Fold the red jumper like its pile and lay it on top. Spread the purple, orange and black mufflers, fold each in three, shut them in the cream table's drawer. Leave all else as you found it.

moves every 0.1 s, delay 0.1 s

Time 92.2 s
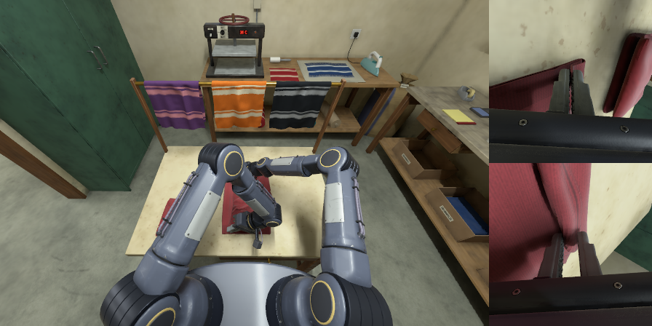C550 R483692394434566534429429500023e567602335 L483694320430571500429430500015e484585323 E500550

R501496499 L502498499500500500500
R509498499 L508499499
R514497499 L513498499
R515496498 L515496499e505503499
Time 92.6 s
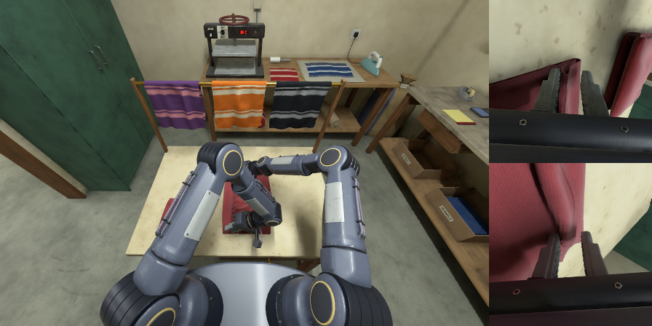C550 R485691394434566534429429500023e570601334 L484693320429571500429429500023e486585323 E500550

R515492498 L515492499e504500498
R513487499 L514487499e503496497
R511480499 L511480499
R507477499 L507477499
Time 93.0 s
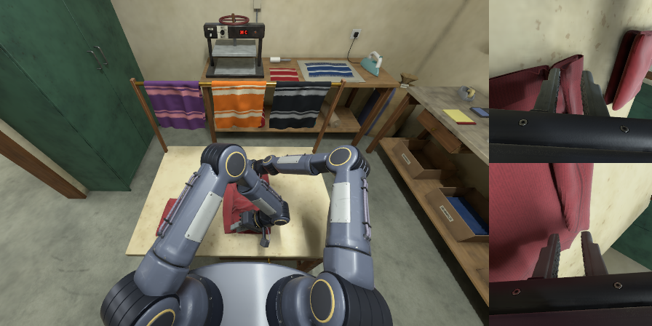C550 R491687394434566534429429500023e575597332 L491689320429571500429429500023e487583321 E500550

R503484499 L503484499
hold
hold
hold
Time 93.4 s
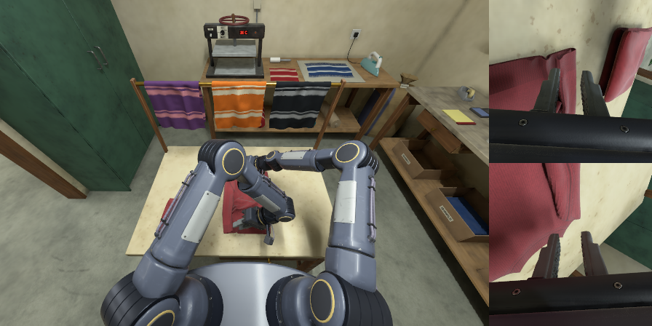C550 R493682394434566534429429500023e575593331 L492684320429571500429429500023e486580320 E500550

hold
hold
hold
L499500499
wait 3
R512495498499500498500 L496496500500500497500
R526491496498499495503 L494492502500500494503
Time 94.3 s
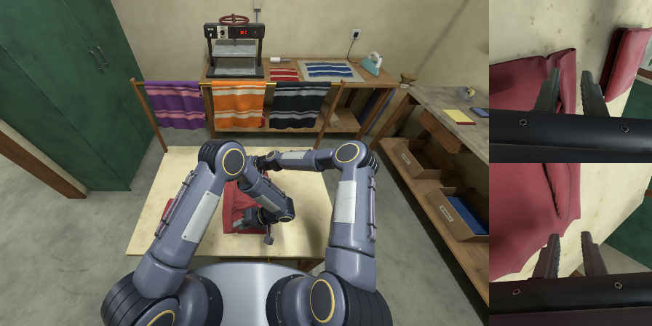C550 R495682394434567534429430500023e575592331 L492684320430572500428430500023e485579320 E500550

R540488493497498493500 L491488505500500491500
R548488490496497491500 L490486507500500490500
R549488487496497491500 L489486508500500489500
R546488484496497490500 L489487510500500488500
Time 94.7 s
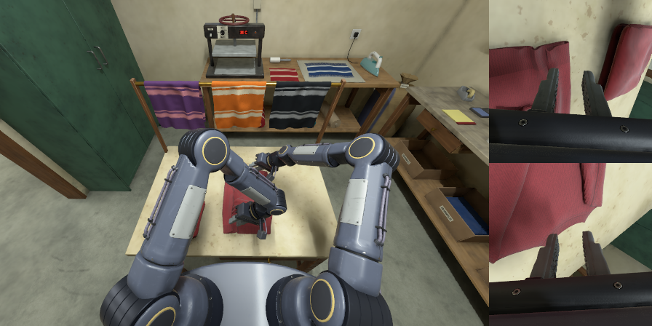C550 R514677391442576528421439501026e580580325 L488678323441581500419441500026e473570320 E500550

R540490482496497490500 L489488512500500488500
R535492480495497490503 L490489513500500489503
R529495479495497490500 L491492513500500489500e464490499
R524496478496497490500 L491494514500500488500
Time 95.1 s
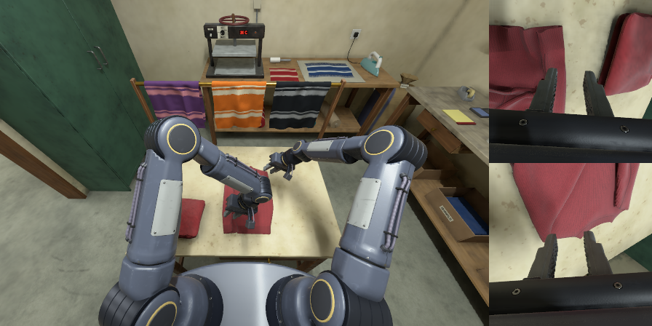C550 R530674383452585521413451501029e580569319 L484674329456590500410456500029e458563319 E500550

R517498476496498491500 L490496516501500489500
R510500474495498492500 L490498517502501491500
R507502468495498492500 L490499518503501492500
R506503462495498491500 L490500520504501493500
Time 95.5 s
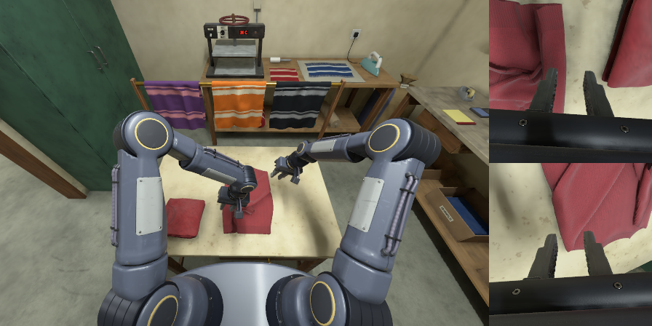C550 R536674372463592514407462500029e577561314 L480673337470595503405470500029e446561318 E500550

R505504456495498492500 L491499522505501493500
R505504453494498492500 L491499524506501493500
R504505451494499492500 L491499527506500493500
R502506453495499492500 L492500528505501493500
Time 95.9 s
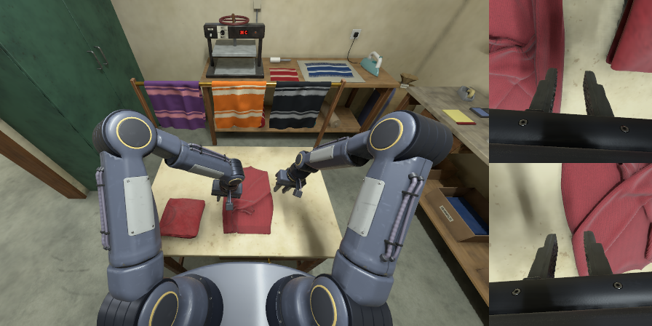C550 R538676353474596506404474501029e571553310 L476673347479597511402479499029e439560317 E500550

R501507454495498492500 L492500530505501493500
R500507458496498492500 L492499531505501493503e482508502
R495509461497499493500 L492499533505501493500e482509503
R488512464499500493500 L492499534505501493500e485510503
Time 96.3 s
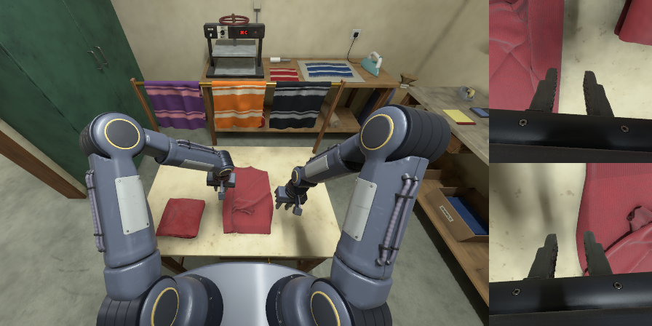C550 R538679335485599501401485500029e562549307 L473673361490598518401490499029e432563317 E500550

R482514468499500493500 L493499535505501494500e487511504
R477515470499500494500 L493499535505501494500e487513505
R479513476500500495500 L494500529505500495500e489511505
R485510483 L496499520504500496500e492508503
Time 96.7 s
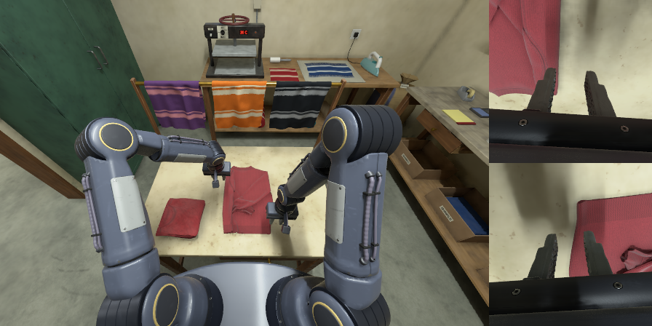C550 R531685323493600500400493500029e548550309 L470673374497597524400497500032e428566318 E500550

R493505491500500499500 L499499509e496505502
Le499502501
L501499500
hold
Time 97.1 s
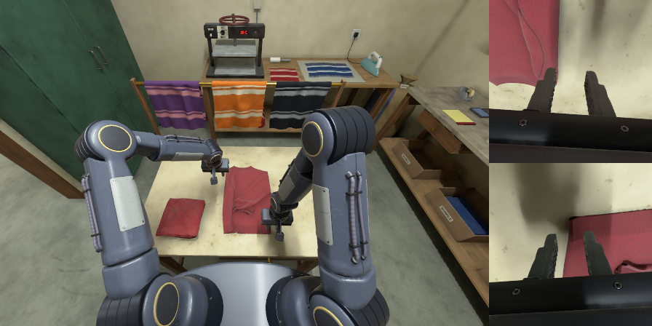C550 R528687320495600500400495500029e539551309 L469673378500597526400500500032e426568319 E500550

R500501499
R498510499
R496520499
R497522499
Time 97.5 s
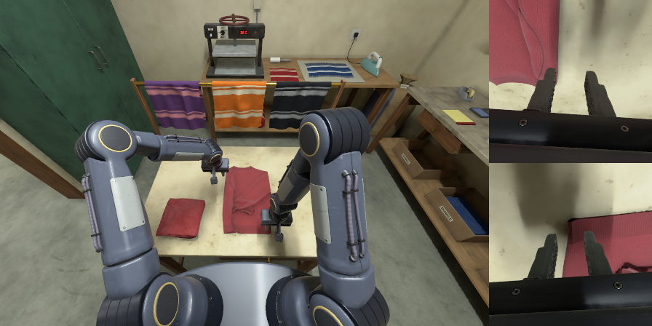C550 R527692320495600500400495500029e537555313 L469673378500597526400500500032e426568319 E500550

R499517499
R501513499
R500509499500500500494
R499504500
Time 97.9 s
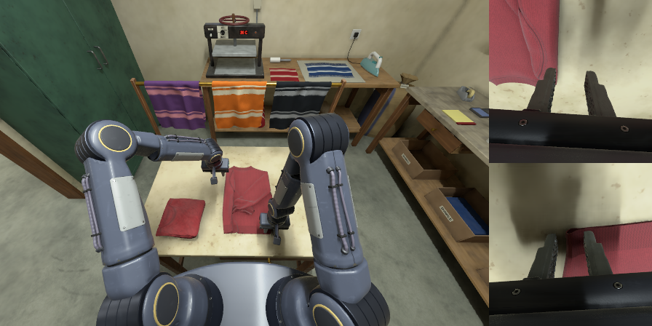C550 R527698320495600500400495500029e535561318 L469673378500597526400500500032e426568319 E500550

R498501499500500500488
R497500499
R497500499500500500491
R495500499501500500491
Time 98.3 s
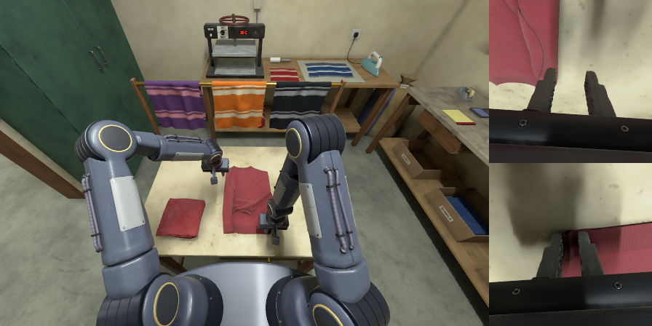C550 R526698320494600500400494500008e535561318 L469673378500597526400500500032e426568319 E500550

R494500499
R496501499500500499495
hold
R500501499500500500500
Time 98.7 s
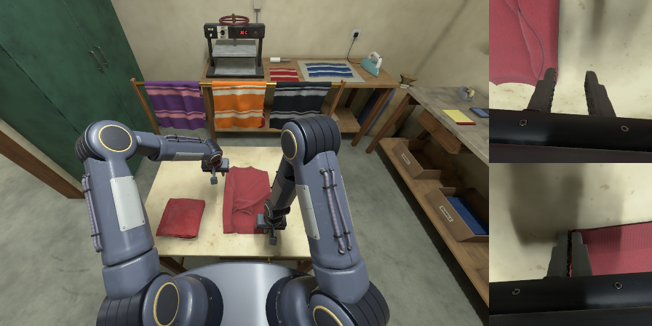C550 R524698320495600500400495500002e532561317 L469673378500597526400500500032e426568319 E500550

hold
hold
hold
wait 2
Re504502502
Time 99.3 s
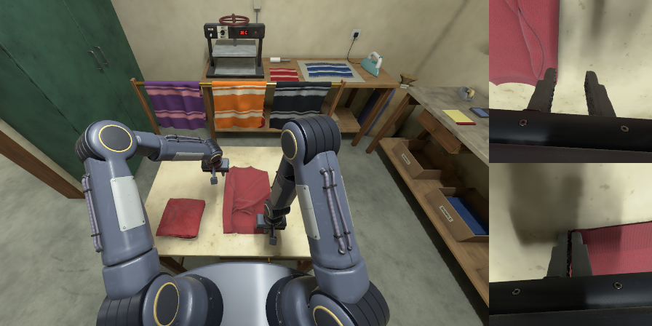C550 R524698320495600500400495500002e532561317 L469673378500597526400500500032e426568319 E500550

hold
hold
Re505502503
hold
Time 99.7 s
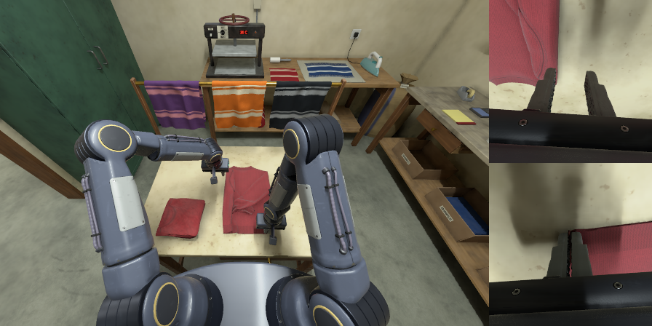C550 R524697320495600500400495500002e534561317 L469673378500597526400500500032e426568319 E500550

hold
Re507502504
hold
Re511503505
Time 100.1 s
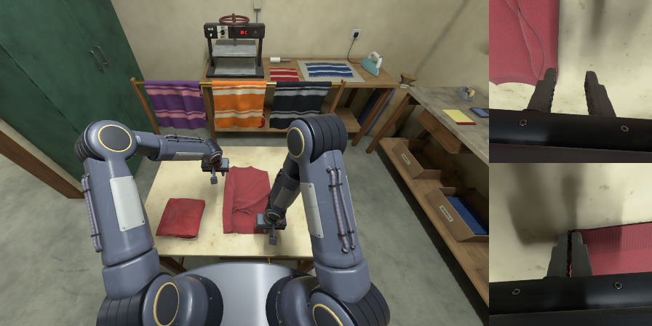C550 R524698320495600500400495500002e536561318 L469673378500597526400500500032e426568319 E500550

Re516504506
R501501499e521505507
Re529508509
Re536511510
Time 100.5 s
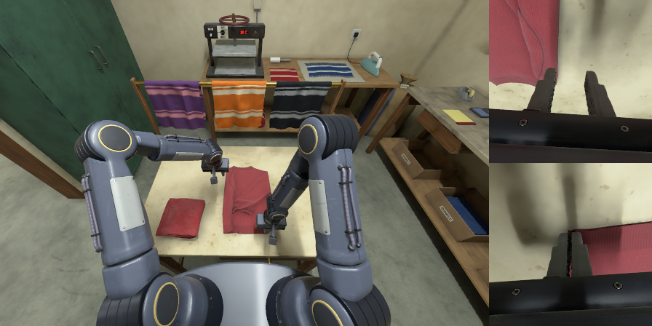C550 R524698320495600500400495500002e545563321 L469673378500597526400500500032e426568319 E500550

Re542515511
Re546520510
Re543522508
hold
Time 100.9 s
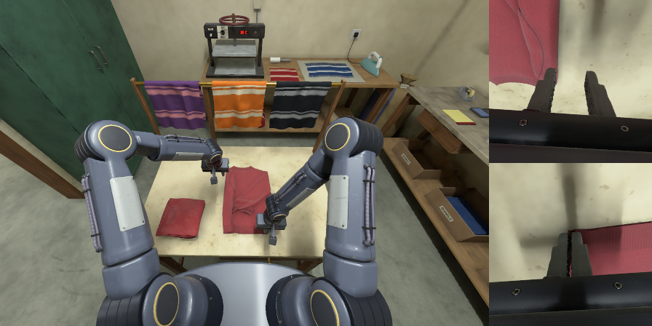C550 R524697320495600500400495500002e563569324 L469673378500597526400500500032e426568319 E500550

Re511507503
hold
hold
hold
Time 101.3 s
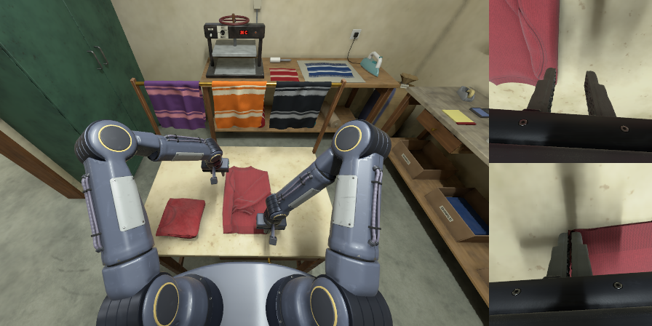C550 R524698320494600500400494500002e566571325 L469673378500597526400500500032e426568319 E500550

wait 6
L510499502
L521500507501500501500
L533500511502500502500
L539501512502500503500
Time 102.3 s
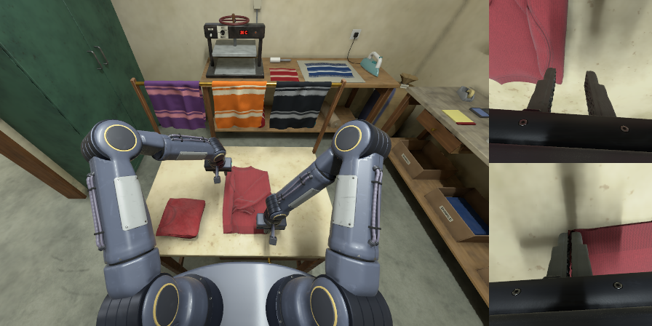C550 R524698320495600500400495500002e566571325 L475673381499596527400499500032e432570322 E500550

L542502513503500504500
L542503512503500504500
L542503511503500503500
L539504510503500503500
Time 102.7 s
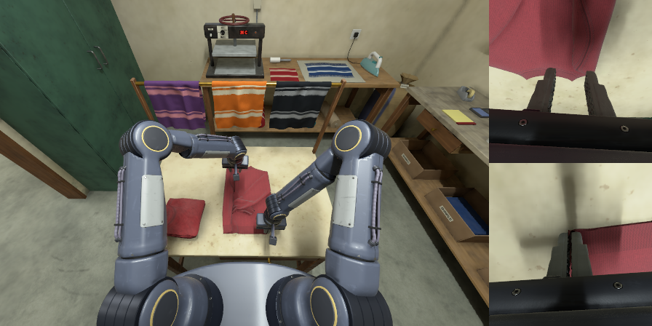C550 R524698320495600500400495500002e565571325 L491674386494595529400494500032e445574326 E500550

L540505510503501503500e536520507
L540506509503501503500e535522506
L538507507502500502500
L538509506502500502500
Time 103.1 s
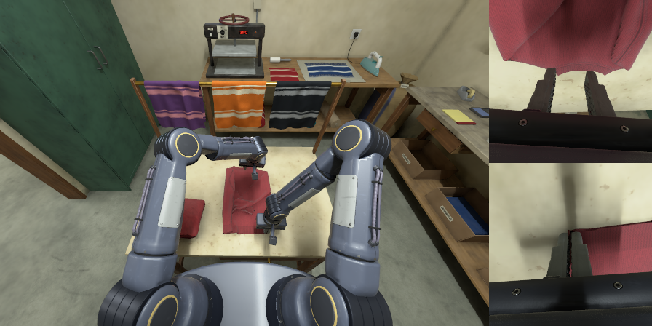C550 R524698320494600500400494500002e565571325 L510677391490594533401489500032e464584330 E500550

L537515505
L536519504
L528518502
L519513501
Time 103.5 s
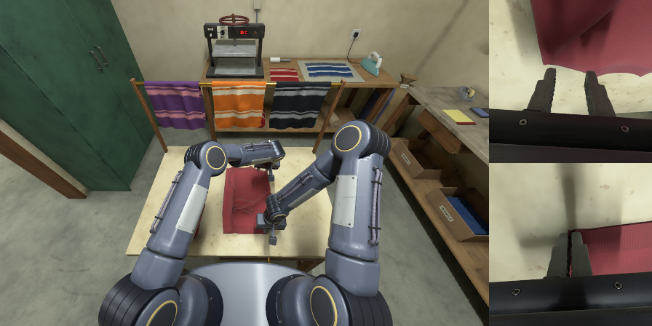C550 R524698320494600500400494500002e565571325 L525684393488593534401487500032e478595329 E500550

L509506500
hold
hold
hold
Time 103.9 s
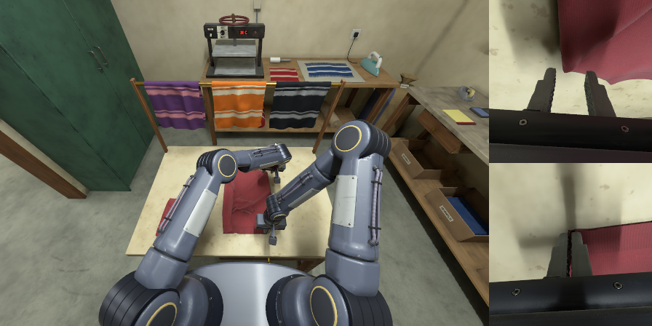C550 R524698320494600500400494500002e565571325 L529687394488593534401488500032e481598329 E500550

hold
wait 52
L500509499
L500518499
L499520499
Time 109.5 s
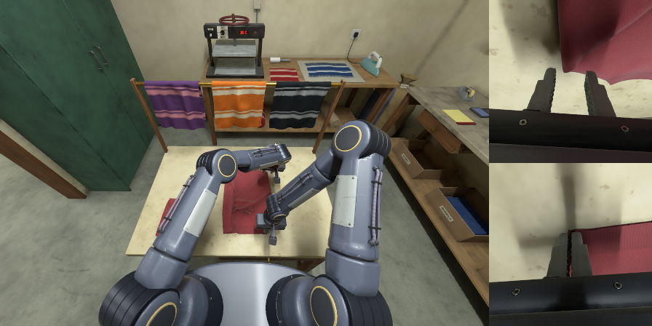C550 R524698320494600500400494500002e565571325 L529690394489593534401488500032e481600329 E500550

L499516499
L499512499
L499509499500500500493
L498504500
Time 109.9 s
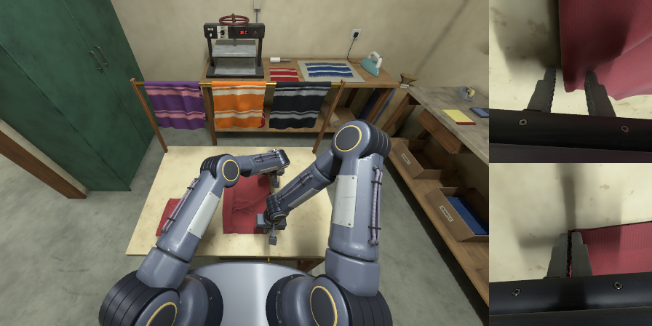C550 R524698320494600500400494500002e565571325 L529696394488593534401488500032e482604329 E500550

L497501499500500500488
L496501499
L496501499500500500492
L496501499
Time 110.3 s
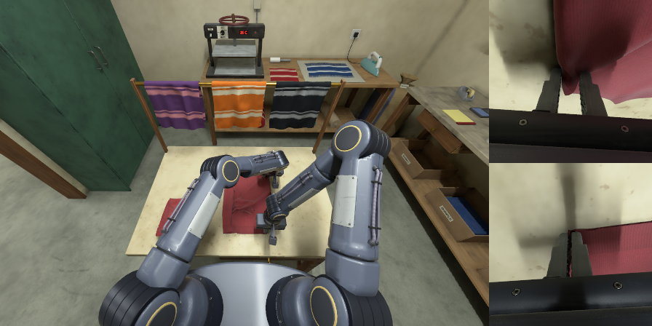C550 R524698320494600500400494500002e565571325 L528697394488593534401488500014e482604330 E500550

L497501499500500500493
L495501499500500500494
L494502499
hold
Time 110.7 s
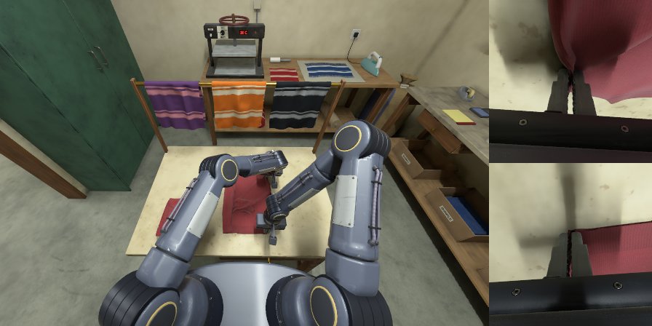C550 R524698321494600500400494500002e565571325 L526697394489593534401488500005e481603330 E500550

hold
hold
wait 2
R500497499500500495500 L498498498500500496500e488498504
R500493499500500491500 L497494498500500491500
